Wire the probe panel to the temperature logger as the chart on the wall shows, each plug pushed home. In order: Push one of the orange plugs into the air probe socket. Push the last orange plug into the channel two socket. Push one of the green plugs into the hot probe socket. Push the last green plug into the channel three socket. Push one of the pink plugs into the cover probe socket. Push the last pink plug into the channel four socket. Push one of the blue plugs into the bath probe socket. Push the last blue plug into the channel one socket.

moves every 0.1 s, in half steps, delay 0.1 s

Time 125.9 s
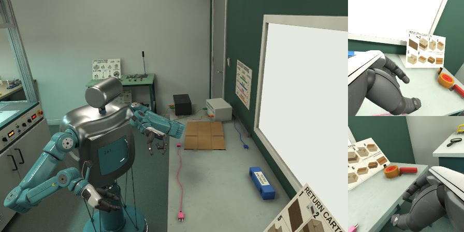C523 R430671441579557524529500404022t515521624i515573626m506543574e321679461 L470645492498554416400500502022t515479624i515428625m506457574e491658573

hold
hold
hold
L509520500
L521542500
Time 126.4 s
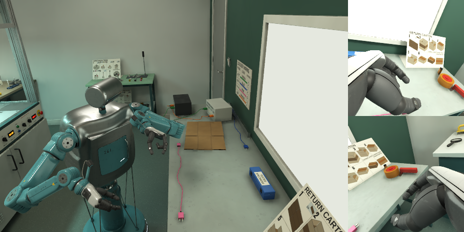C523 R430671441579557524529500404022t515521624i515573626m506543574e321679461 L471647492498554416400500502022t515479624i515428625m506457574e491659574

L533566503
L539582502e511546555
L546592501e511548562
L548596501e506548562
L549600503e501546561
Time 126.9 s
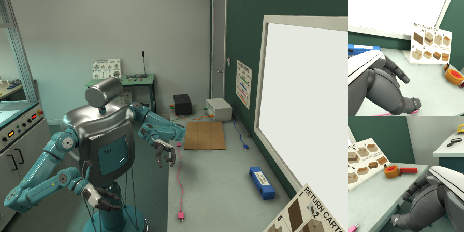C523 R430671441579557524529500404022t515521624i515573626m506543574e321679461 L483671492498554416400500502022t515479624i515428625m506457574e494672588

L549600503e499540557
L547594502e495534550
L541586501e494528540
L532568501
L524548503
